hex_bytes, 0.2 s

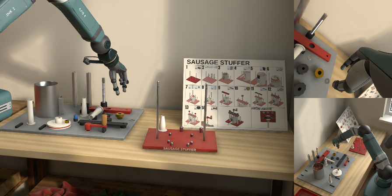R -104 399 1666, 15 99 -4, 46 -3 89, 22, tips 15 21 124, 15 73 126, 6 44 74. Base. Camera 1391, 0 25 97, 100 -1 0

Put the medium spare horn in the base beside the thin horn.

A3C7FD7748038697A3C3F800800800800800800800800800800800800
